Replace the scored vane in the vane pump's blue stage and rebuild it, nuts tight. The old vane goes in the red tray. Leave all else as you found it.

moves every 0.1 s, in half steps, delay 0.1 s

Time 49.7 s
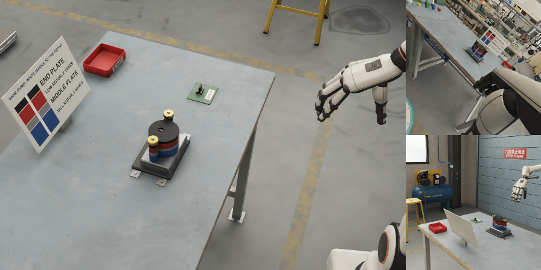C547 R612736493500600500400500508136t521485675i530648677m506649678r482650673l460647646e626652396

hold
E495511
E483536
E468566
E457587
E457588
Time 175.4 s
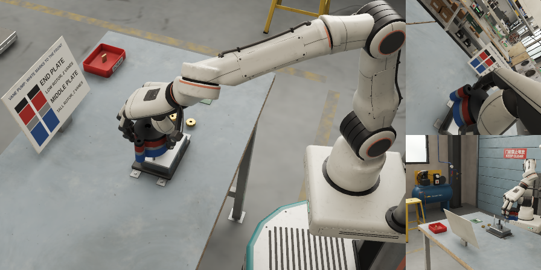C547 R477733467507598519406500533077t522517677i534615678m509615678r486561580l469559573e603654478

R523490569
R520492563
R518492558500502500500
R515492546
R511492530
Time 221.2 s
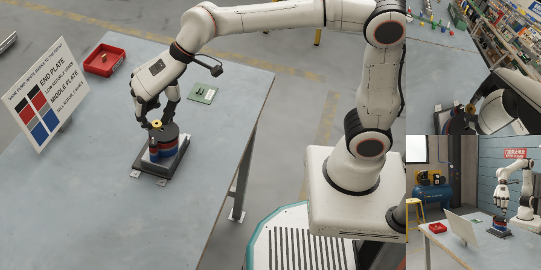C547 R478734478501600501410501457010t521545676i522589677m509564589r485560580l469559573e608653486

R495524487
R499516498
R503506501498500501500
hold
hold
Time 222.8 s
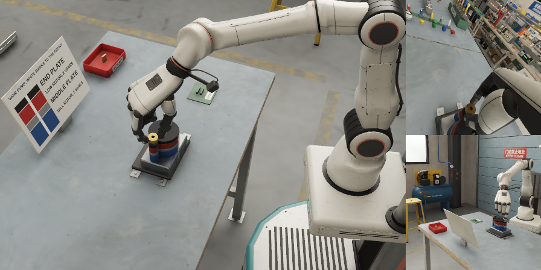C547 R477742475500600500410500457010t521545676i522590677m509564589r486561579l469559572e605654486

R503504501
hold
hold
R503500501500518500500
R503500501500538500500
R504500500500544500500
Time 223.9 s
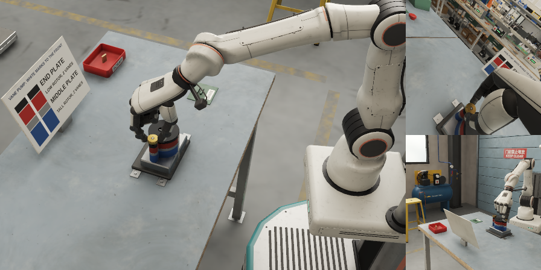C547 R477743475501600499400501503010t521546676i522590677m509564589r486561579l469559572e610653484

R503500501502546499500
R502500499502554499500
R502500499502560499500
R503500501502566499500
R503500501502576499500
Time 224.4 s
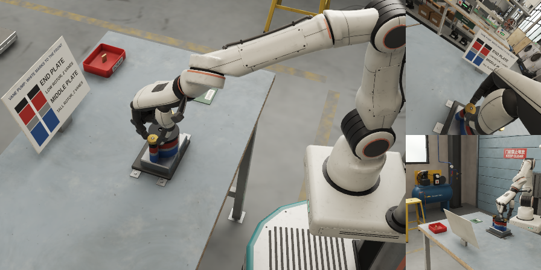C547 R477743475500600499413500549010t521546676i522590677m509564589r486561579l469559572e608653481

R502502499502588499500t501508498
R502500499502566499500t500504499i500495499
R502500499501530497500t499500500i500501500
Rt501499500i500501500
Rt501498500i500502500
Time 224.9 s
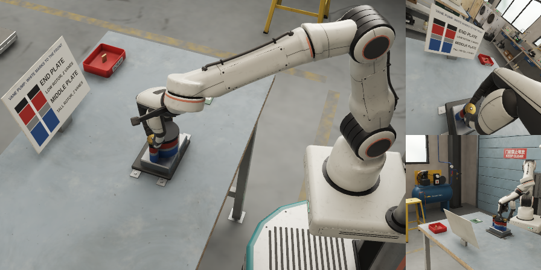C547 R477743475499600500454500589011t521545676i521591678m509564589r486561579l469559572e595657476

Rt500498500i500502500
Rt500496500i500504500
R503498501t500491500i500507500m500498507r500498506l501497504
Ri500505500m500499506r500498505l500498504
Rt500494500m500500508r500498510l501498508
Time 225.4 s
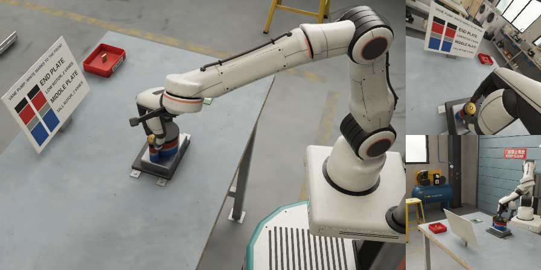C547 R477743475500600500454500589021t521537676i522598678m509563593r486559583l469557575e594657476

Rm500500504l501499506
R487494495m500500503r500500505l500500504
R468490485m500500503r500500503l500500502
R480492478500498500500m500500503r500500503l500500502
R510496472500496500500m500500503r500499502
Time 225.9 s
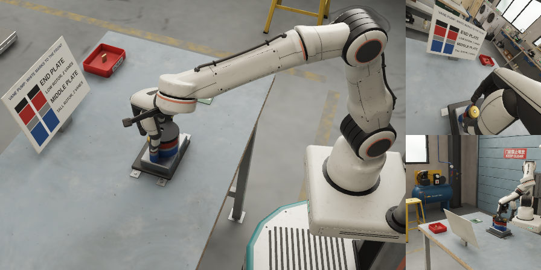C547 R473742473500600500454500589026t521534676i522600678m509562599r486558592l469556582e591658475

R539498475m500500503r500499502l501499502
R553498486500496500500m500500503
R558500504500496500500m500500503
R562504517497496499500i498488499m500500503
R541506530497498497500i499481499
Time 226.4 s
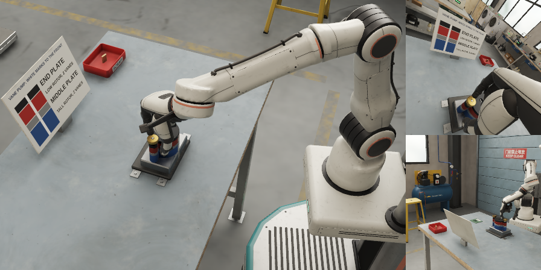C547 R482741470499600501450498586032t521534676i521613679m509562604r486557594l470555585e599656476

R508504544498496496500i501483499
R474500552499496498500i500495499
R451498549500496500500i500502500
R442500531500496500500i500505500
R441498514500496500500
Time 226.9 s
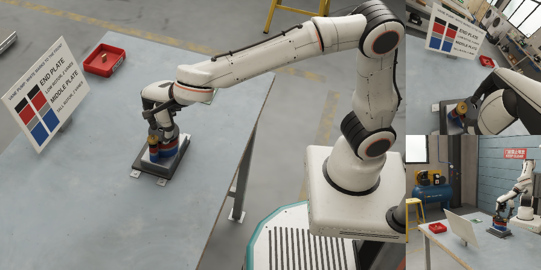C547 R479742481500600500446500584024t521534676i521597678m509562606r486557594l470555585e601655479

R448498496501496502500
R448500481502496504500t509509500
R466500467502496504500t515516500
R493506457t513520499
R531502454502496504500t504508499
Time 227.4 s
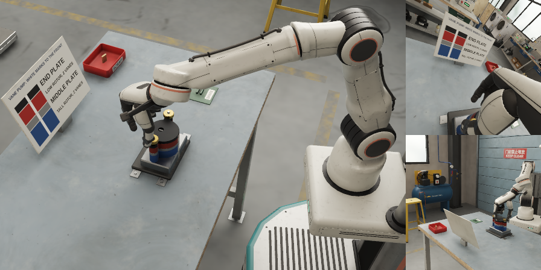C547 R468742476501600500442501582026t523533677i522599678m509562606r486557594l470555585e590659476

R558496458t499499500
R568496475498496501500t496496501
R561498491497494499500
R557500511499496498500t498498500
R559504525499498498500i499488499
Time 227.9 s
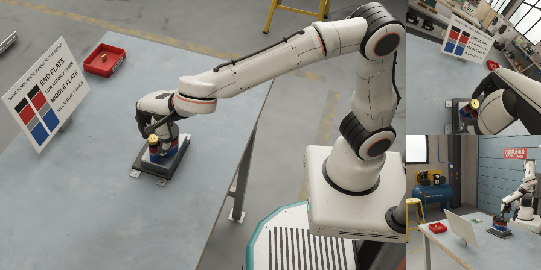C547 R480741469499600500438499579033t522534677i522614679m509562606r486557594l470555585e601655477

R537506536498498496500i500481499
R503504547498496496500i501483498
R466500547499496498500i500495499
R443498540499496498500i500502500
R436500523500496500500i500504501
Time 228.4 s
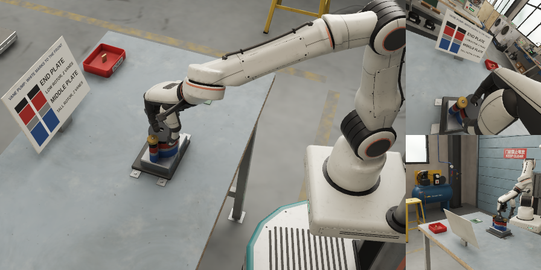C547 R481742479500600500436500576024t521533676i522595677m509562606r486557594l470555585e607654480

R442500507501496502500
R450498489501496502500
R452498475501496502500t509509500
R470500461502496504500t516516500
R501506456502498504500t514521499
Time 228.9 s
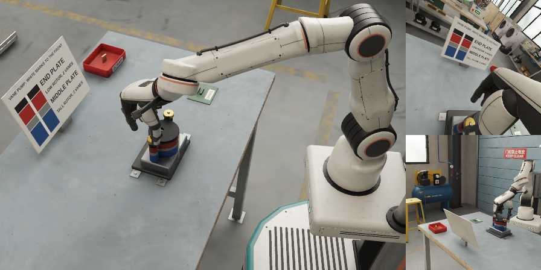C547 R468741477501600500432501573036t518523677i522599678m509562606r486557594l470555585e594657478

R538504458501498502500t505511499
R562496467499496503500t498500500
R569496484499494503500t496495501
R564498501
R554500518499496498500
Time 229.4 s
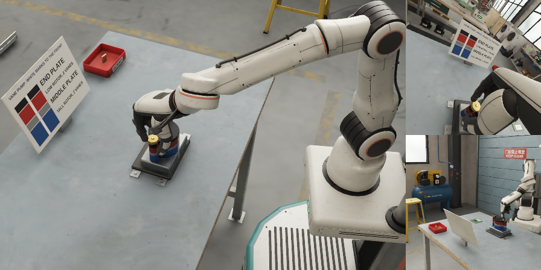C547 R479742469498600500429499570028t523535677i523606679m509562606r486557594l470555585e602655478

R553504534t499499500i498488499
R533504542498498496500i499481498
R497502545498496496500i501483498
R461500541501496497500i500496499
R437500531501496497500i500502500
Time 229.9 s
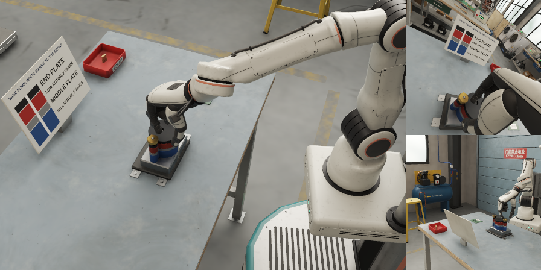C547 R484742479500600500426500567024t521533677i521595678m509562606r486557594l470555585e612653482

R434500513500496500500i500504501
R443498498501496502500
R453496481501496502500
R455500467499496503500t509509500
R475500456500496504500t515516499
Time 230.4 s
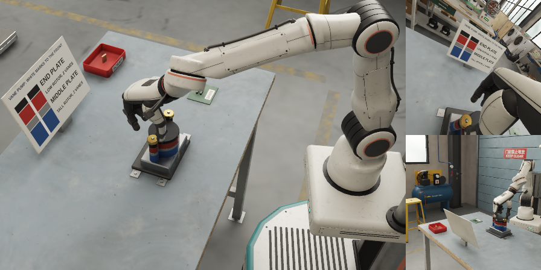C547 R470742479502600500423502564041t509518677i522599678m509562606r486557594l470555585e598656480

R505504456502496504500t514522498
R543500464t504510499
R568496475499496503500t498499500
R571496494t496496501
R562498508500496500500t497496501
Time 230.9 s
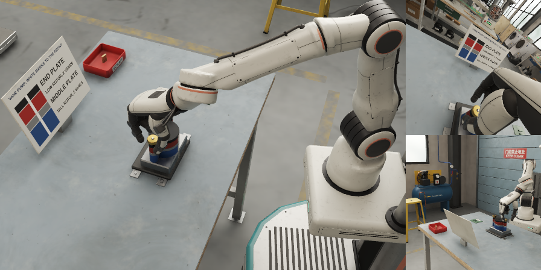C547 R477742469500600500421500561023t524537676i522599678m509562606r486557594l470555585e602655479

R550500526499496498500i499497499
R548502541498496496500i498487498
R526504545i499480498
R490502543499496498500i501483498
R455500537501496497500i501496499
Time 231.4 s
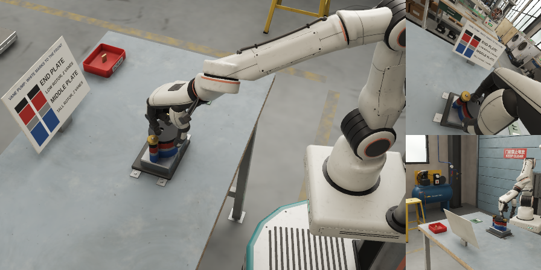C547 R486742477499600500418500557025t522534677i521598678m509562605r486557594l470555585e615652482

R435498521501496497500i500502500
R434498502500496500500i500504501
R441498490501496502500i500503501
R462498488
Rt508509499
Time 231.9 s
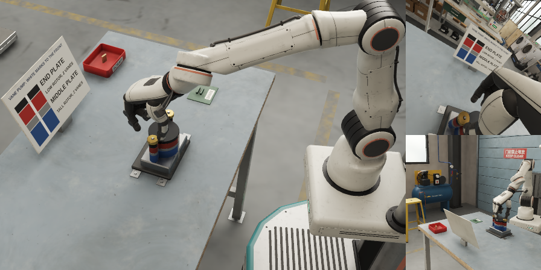C547 R471742480502600500416501554036t512523677i522599678m509562606r486557594l470555585e602655481

Rt513515499
Rt516518499
Rt518520498
R484500483499500503500t520522498
R472500464499498503500t521524497
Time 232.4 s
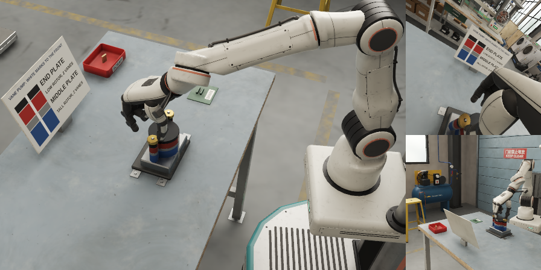C547 R471742480501600500415501553037t511522677i522599678m509562606r486557594l470555585e601655481

R480500452500498504500t523528497
R508506457501498502500t512526496
R548500469501496502500t496498501
R570496485499496503500t490488503
R573498504498496501500t489486503
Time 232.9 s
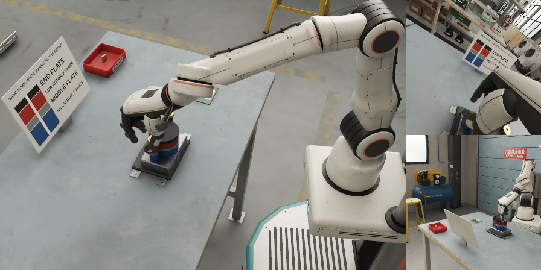C547 R473743469500600501413500550015t530544675i522599678m509562606r486557594l470555585e601655479

R560498518500496500500t494492501
R548500532499496498500
R544504547498498496500i498489498
R521508550500498496500i499482498
R486508543500498496500i501485498
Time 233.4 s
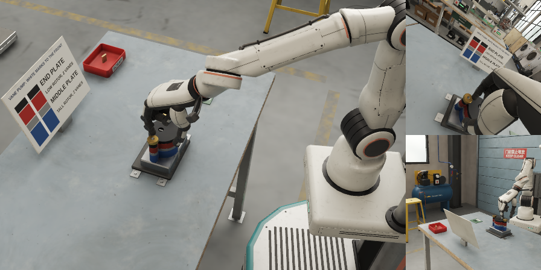C547 R486742476498600500411499546028t522533677i521604678m509562606r486557594l470555585e617652483

R452502529498496496500i500496500
R432500514499496498500i500502500
R433498496500496500500i500504501
R444498480501496502500
R460496467501496502500
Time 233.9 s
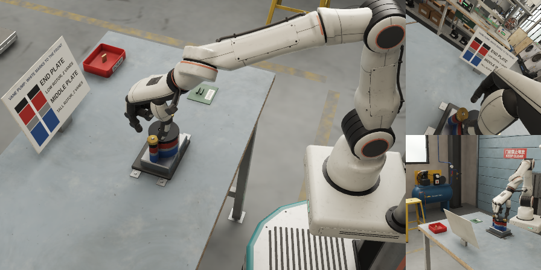C547 R472743480501600500409501542031t517528677i522599678m509562606r486557594l470555585e606654482

R468498455499496503500t509510500
R490500450500496504500t515516500
R517506458502496504500t514521499
R549502477
R571496494499496503500t499500500
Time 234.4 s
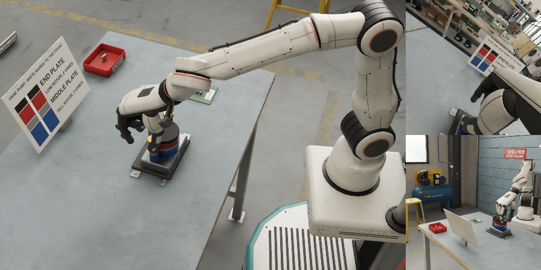C547 R471743470501600501407500538022t525537676i522599678m509562606r486557594l470555585e601655480

R571496513498496501500t496496500
R559498525498496501500t496495500
R542500538499496498500
R537504552500496496500i498488498
R513506551i499481497
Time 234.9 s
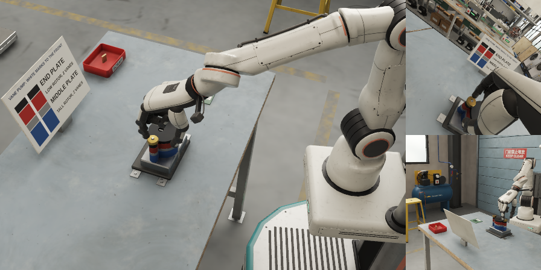C547 R484742475498600500406498533033t522533676i521613679m509562606r486557594l470555585e617652483

R480504539498498496500i501483497
R448500522499496498500i500496499
R432500503502496499500i500502501
R435500484502496499500i500504501
R447498473501496502500i500503501
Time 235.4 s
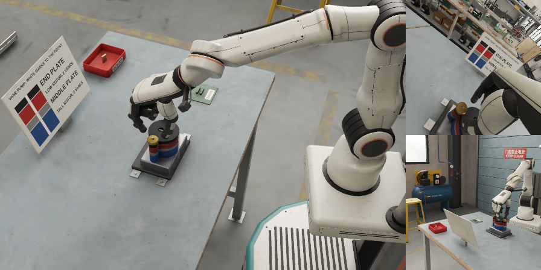C547 R475743481501600500405501530025t521533676i522598677m509562606r486557594l470555585e610653483

R464496461499496503500
R474498450499496503500t508510500
R496500450499496503500t515516500
R523506462500496504500t514521499
R554502484499496503500t505510499
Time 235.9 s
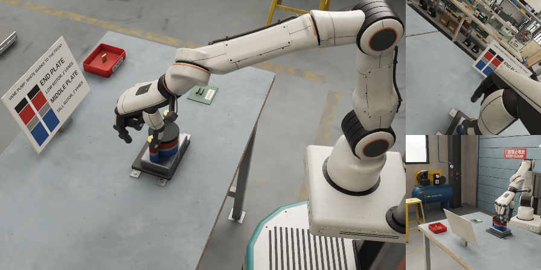C547 R469743470501600500403501526026t523533677i522600678m509562606r486557594l470555585e601655481

R571496504499496503500t499499500
R568496521498496501500t496496501
R553498532500496500500t497496501
R538500543501496497500t498498500
R531504557500496496500i499488499
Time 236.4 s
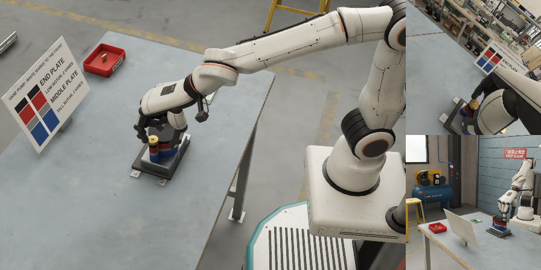C547 R483742473498600500402498521032t522534677i522613679m509562606r486557594l470555585e616652483

R507506553498498496500i499481498
R474506537498498496500i501483498
R445500513501496497500i500496499
R432500494502496499500i500502500
R438498476500496500500i500504501
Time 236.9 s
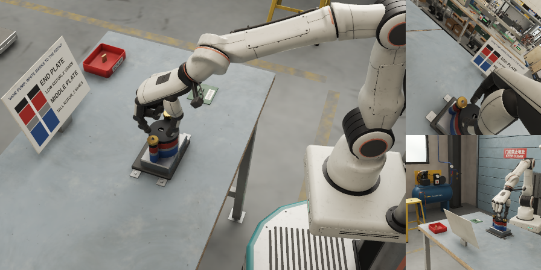C547 R478743482500600500402500517023t521534676i521596677m509562606r486557594l470555585e613653484

R453498466501496502500
R470496456501496502500i500502500
R481498445499496503500t508509500
R502500449497496503500t515515500
R528506464499496503500t515520499
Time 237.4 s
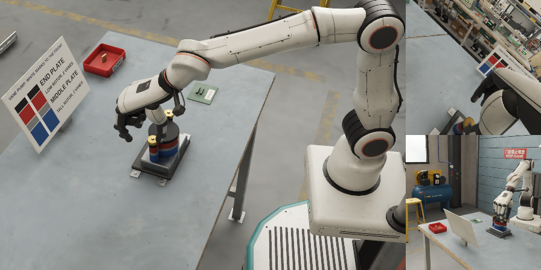C547 R469742471501600500401501513036t517523677i522599678m509562606r486557594l470555585e602654482

R555504492499496503500t505510499
R569496514499496503500t499500500
R565496531498496501500t496496500
R549498538500496500500
R531500548499496498500i499498500
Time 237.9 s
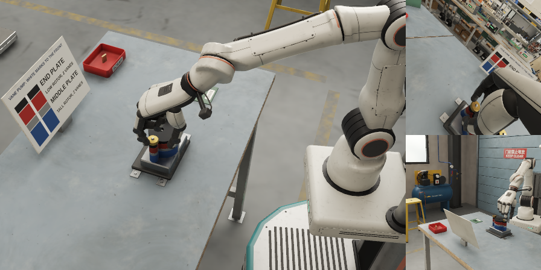C547 R482742472499600500400499508027t523535676i523605679m509562606r486557594l470555585e615652483

R521504560500496496500i498489499
R500508552500498496500i499483499
R469508530500498496500i501487499
R444500506499496498500i500497500
R435500484500496500500i500502500
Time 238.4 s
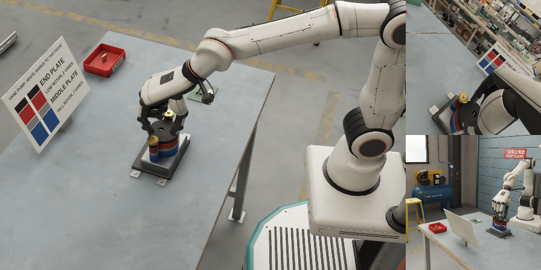C547 R480743483500600500400500504024t522534676i521596678m509562606r486557594l470555585e616652484

R443500468500496500500i500504500
R458498457501496502500
R475496452501496502500t501501500
R489498444499496503500t508509500
R509502450499496503500t515515500
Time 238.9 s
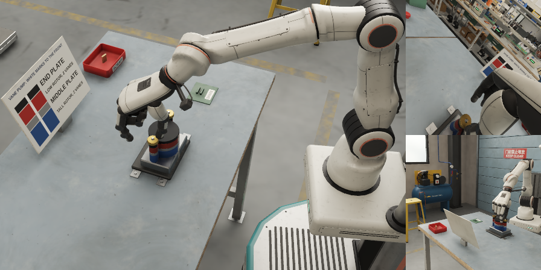C547 R469742474501600501400501500040t510519676i522599678m509562606r486557594l470555585e602654483

R534506468499496503500t515520500
R558504497499496503500t506511499
R568496521499496503500t499500500
R558498539498496501500t496495500
R543498545497496499500
